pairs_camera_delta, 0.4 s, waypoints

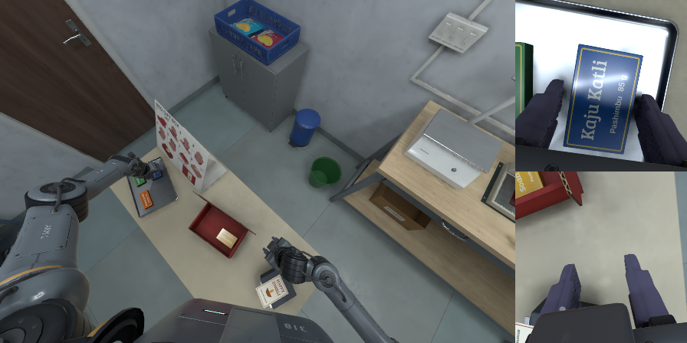R 53 299 692, -25 13 96, 68 -69 27, 45. L -574 2 958, -14 9 99, 88 -44 17, 70. Base. Head 9 69. Camera 916, 0 -36 -93

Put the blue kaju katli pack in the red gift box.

R: position x=+0 y=+0 z=+0 | L: position x=+0 y=+0 z=-1 rotation rx=+0.0 ry=-0.1 rz=+0.0 grip=-4 | base forward=+0 left=+0 turn_left=+0.0 | head pan=-0.1 tilt=+0.0
